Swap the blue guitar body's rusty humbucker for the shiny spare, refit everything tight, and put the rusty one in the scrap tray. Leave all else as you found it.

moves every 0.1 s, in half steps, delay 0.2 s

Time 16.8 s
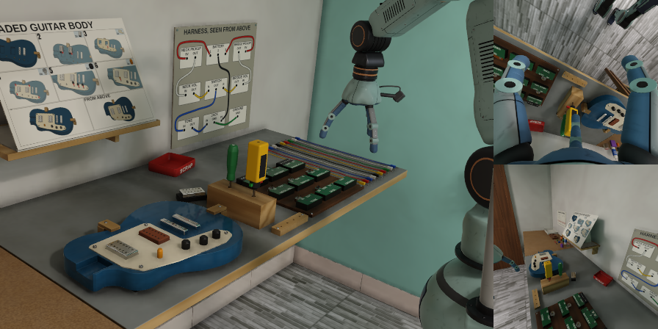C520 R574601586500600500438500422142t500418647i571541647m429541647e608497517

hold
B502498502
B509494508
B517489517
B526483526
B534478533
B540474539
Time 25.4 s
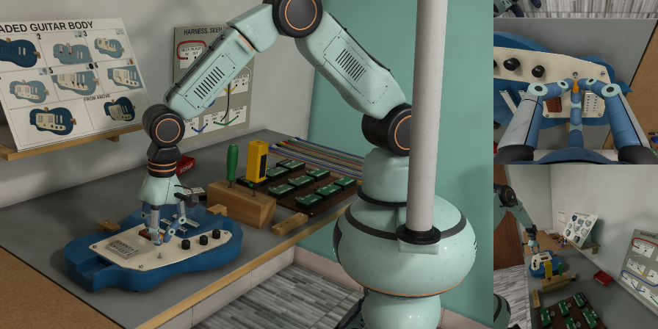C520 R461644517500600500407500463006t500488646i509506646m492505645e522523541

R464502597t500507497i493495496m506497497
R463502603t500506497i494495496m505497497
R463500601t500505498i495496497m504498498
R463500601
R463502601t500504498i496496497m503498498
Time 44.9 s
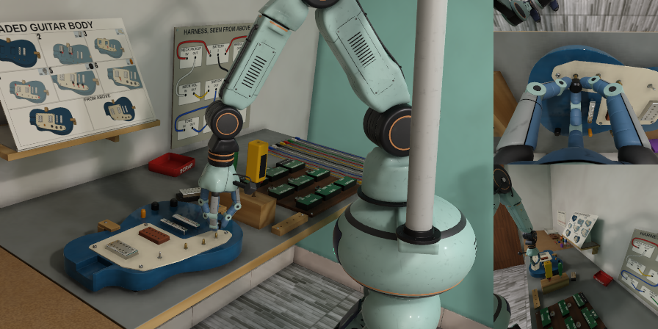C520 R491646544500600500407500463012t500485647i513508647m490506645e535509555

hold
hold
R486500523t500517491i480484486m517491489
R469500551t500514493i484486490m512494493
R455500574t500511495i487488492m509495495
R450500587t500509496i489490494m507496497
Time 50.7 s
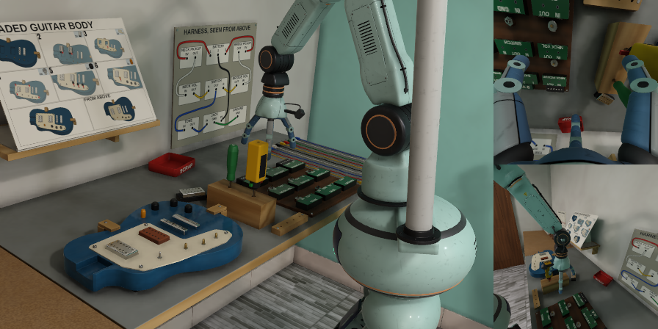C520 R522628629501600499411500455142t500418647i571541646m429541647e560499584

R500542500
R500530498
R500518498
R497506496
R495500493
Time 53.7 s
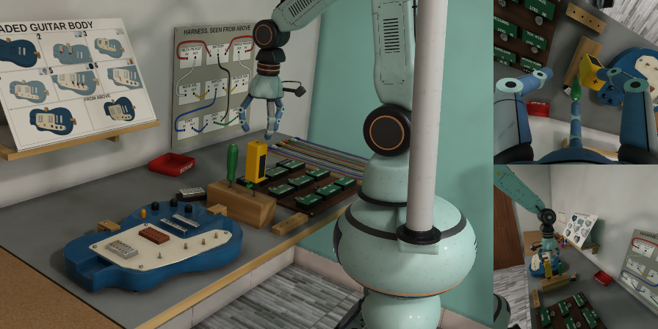C520 R515606605500600501432501427075t500452646i538522647m462522647e574493566

R495500485t500503500i502501500m498501500
hold
hold
hold
hold
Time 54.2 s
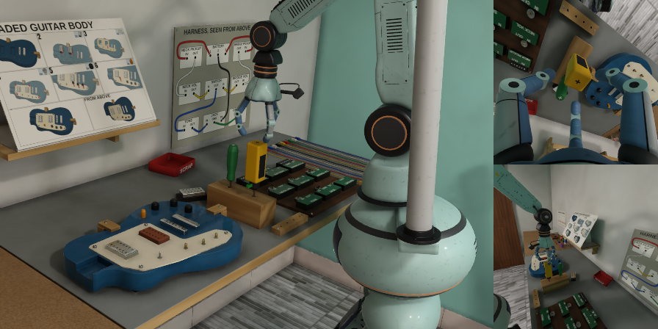C520 R514607599500600500438500421069t500457646i537521646m463521646e575492565

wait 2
R498520498
R495544495
R495558497
R498560500
R500560500
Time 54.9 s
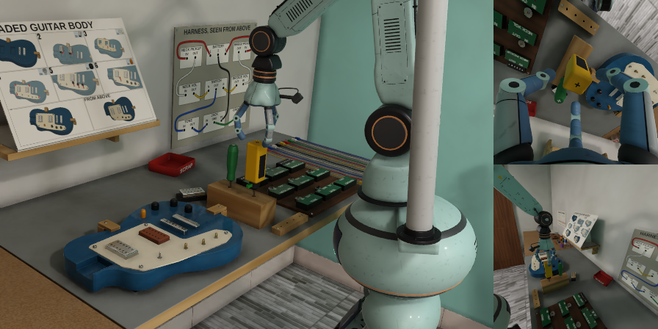C520 R513611599500600500438500421070t500457646i537521646m463521646e572493567

R502562500
R500560500
R500556500
R500546500
R500532500
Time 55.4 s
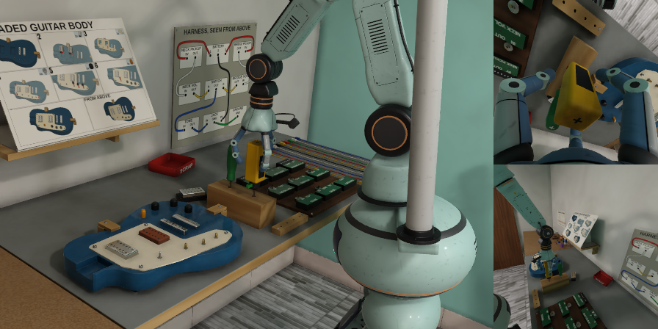C520 R513628599500600500438500421070t500457646i537521646m463521646e560497573

R500516500
hold
hold
Rt500506500i495497500m505497500
Rt500512500i490494500m510494500
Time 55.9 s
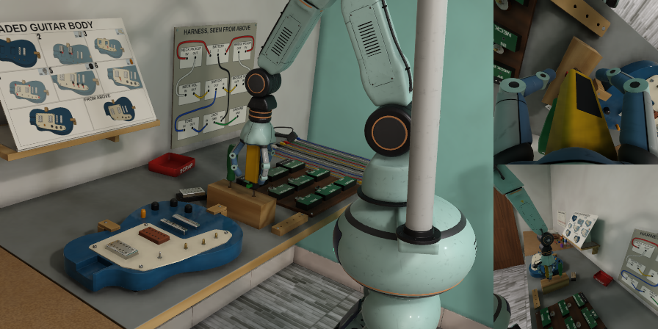C520 R513635599500600500438500421070t500457646i537521646m463521646e554499576

Rt500512500i490494500m510494500
Rt500510500i490495500m510495500
Rt500508498i490494497m510494497
Rt500517493i477487489m523487489
Rt500527486i464480477m535480477
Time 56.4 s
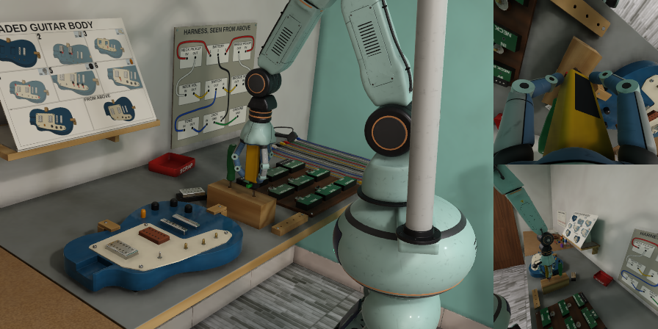C520 R513635599500600500438500421045t500471647i528515647m473515647e554499576

Rt500529484i462480474m538480474
R500496498m537481475
R500478498i463481475
R500458500t500527485
R500444500
R500438500
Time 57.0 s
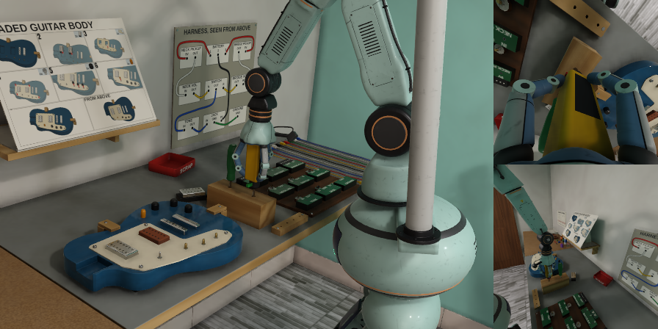C520 R513634599500600500438500421040t500474645i526513645m474513645e556499575

R500438500
R502444500
R500454500
R498468500
R500482500
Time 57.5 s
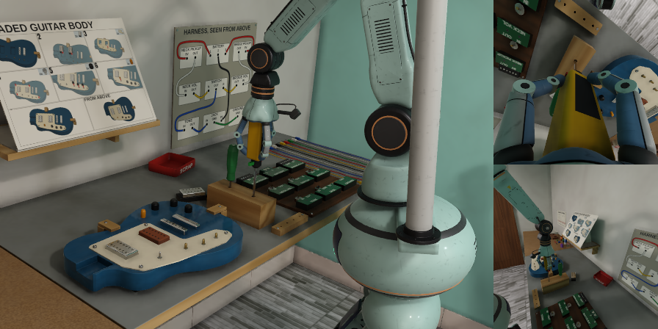C520 R513618598500600500438500421040t500474645i526513645m474513645e568494569

hold
hold
hold
R473498489500506500500m538482475
R444496476500514500500
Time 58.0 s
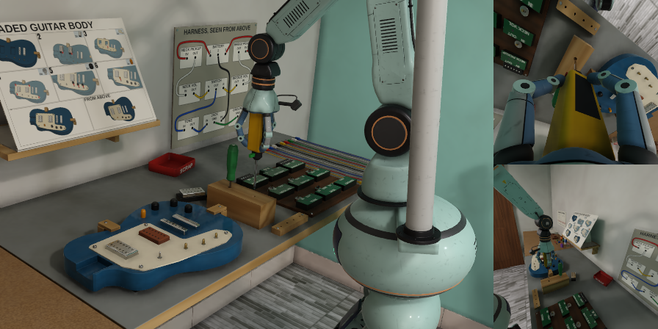C520 R513614598500600500438500421040t500474645i526513645m474513645e571493568

R422496466500522500500
R413496464498526500500
R429496473498530500500
R452496485498534500500i462482475
R468496494500536502500
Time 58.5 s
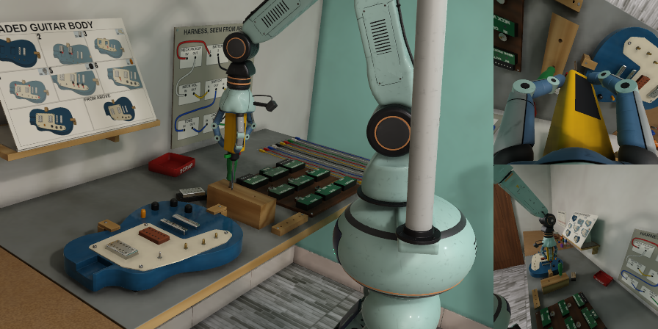C520 R495613591500600500425500434040t500474645i526513645m475514645e561496569

R475498497500536502500
R477498496498536502500
R477498496498536500500
R477498498500536500500
R478498500500536500500
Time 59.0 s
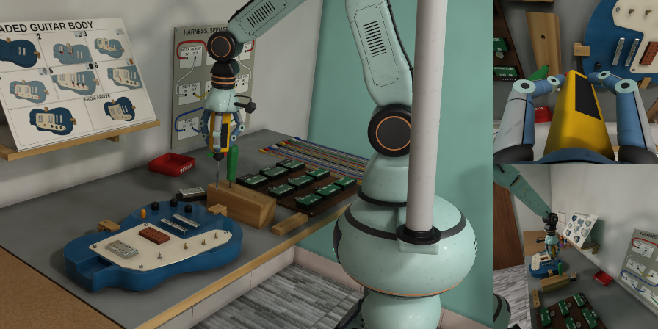C520 R487613590500600500407500463040t500474645i526514645m475514645e555498570

R477496498500536502500
R477498498500536502500
R479498496500536500500
R479498496498536500500
R479498496498536500500
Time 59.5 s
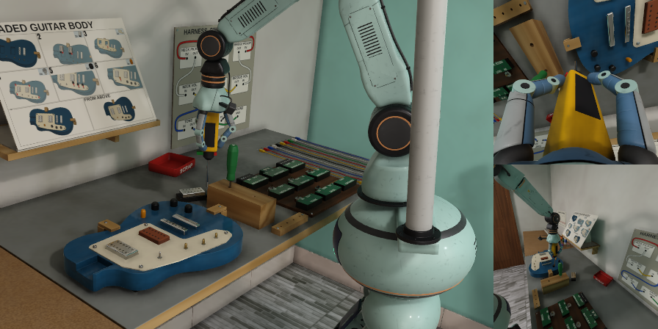C520 R481613589500600500400500496040t500474645i526514645m475514645e551500571

R478498490500536500500t500526486i462482475m538483475
R464500474500534500500
R448502455500532500500
R439504437500528500500
R436506423500526502500
